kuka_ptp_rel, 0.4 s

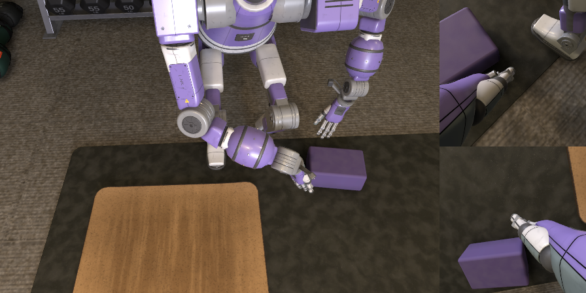R joints 62 0 -71 70 -128 59 -67, 289 228 227, -49 83 -25, 7 -25 -97, 29, tips 56 104 74, 27 142 99, 5 153 102, -18 145 97. L joints -13 48 -13 88 55 -33 -17, -32 363 169, -77 3 -63, -59 32 74, 30, tips 56 -104 74, 27 -143 97, 5 -154 102, -17 -145 97. Torso joints 6. Camera 1025 -157 1233, -65 5 -76, 10 99 -2

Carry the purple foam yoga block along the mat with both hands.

L: PTP_REL {A1 10.56, A2 -3.78, A3 -3.47, A4 -6.74, A5 -0.07, A6 -3.87, A7 -0.80}
L: GRIP(30.0)
